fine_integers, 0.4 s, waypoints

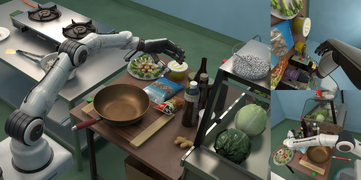R 894 -124 187, 0 -91 -41, 100 1 -1, 89, tips 21 12 177, 30 122 178, 6 122 178, -18 123 173, -38 123 156. Camera -419 -940 1236, 60 50 -62, 64 -77 1
89431,-12443,18701,15008,15194,-9835,8860,2122,1176,17688,2972,12175,17845,579,12157,17797,-1767,12270,17269,-3837,12255,15627

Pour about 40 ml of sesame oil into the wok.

92101,-17832,15890,14274,14685,-10078,8867,2133,1162,17686,2974,12154,17846,576,12081,17793,-1770,12252,17268,-3729,11862,15614
